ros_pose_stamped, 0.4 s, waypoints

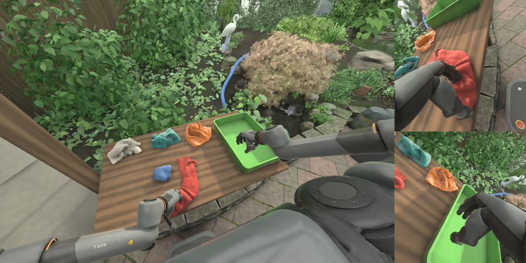R 440 -399 174, 0 0 -100, 100 0 0, 45, tips 16 16 124, 26 77 125, 6 78 125, -15 78 121. L 314 26 41, -11 12 -99, -70 70 16, 73, tips 16 -2 123, 28 -91 125, 6 -92 125, -17 -92 121. Base. Camera 125 -27 746, 64 -23 -73, -33 -94 0
right_pose: {position: {x: 0.4404, y: -0.3988, z: 0.1739}, orientation: {x: -0.706, y: -0.708, z: 0.001, w: 0.001}}
right_gripper: {position: 0.0448}
right_thumb: {thumb_x: 0.0164, thumb_y: 0.0163, thumb_z: 0.1237}
right_index: {index_x: 0.0263, index_y: 0.0774, index_z: 0.1247}
right_middle: {middle_x: 0.0056, middle_y: 0.0778, middle_z: 0.1250}
right_ring: {ring_x: -0.0153, ring_y: 0.0778, ring_z: 0.1210}
left_pose: {position: {x: 0.3137, y: 0.0263, z: 0.0414}, orientation: {x: 0.380, y: -0.921, z: -0.076, w: 0.026}}
left_gripper: {position: 0.0727}
left_thumb: {thumb_x: 0.0164, thumb_y: -0.0021, thumb_z: 0.1234}
left_index: {index_x: 0.0276, index_y: -0.0910, index_z: 0.1247}
left_middle: {middle_x: 0.0056, middle_y: -0.0917, middle_z: 0.1246}
left_ring: {ring_x: -0.0166, ring_y: -0.0918, ring_z: 0.1208}
base: {forward: 0.0000, left: 0.0000, turn_left: 0.000}

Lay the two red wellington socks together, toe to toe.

right_pose: {position: {x: 0.4402, y: -0.3987, z: 0.1740}, orientation: {x: -0.706, y: -0.708, z: 0.001, w: 0.001}}
right_gripper: {position: 0.0451}
right_thumb: {thumb_x: 0.0166, thumb_y: 0.0166, thumb_z: 0.1237}
right_index: {index_x: 0.0262, index_y: 0.0772, index_z: 0.1247}
right_middle: {middle_x: 0.0056, middle_y: 0.0779, middle_z: 0.1249}
right_ring: {ring_x: -0.0152, ring_y: 0.0773, ring_z: 0.1210}
left_pose: {position: {x: 0.3125, y: 0.0264, z: 0.0299}, orientation: {x: 0.383, y: -0.918, z: -0.101, w: 0.036}}
left_gripper: {position: 0.0763}
left_thumb: {thumb_x: 0.0164, thumb_y: -0.0001, thumb_z: 0.1234}
left_index: {index_x: 0.0276, index_y: -0.0930, index_z: 0.1247}
left_middle: {middle_x: 0.0056, middle_y: -0.0924, middle_z: 0.1246}
left_ring: {ring_x: -0.0163, ring_y: -0.0925, ring_z: 0.1208}
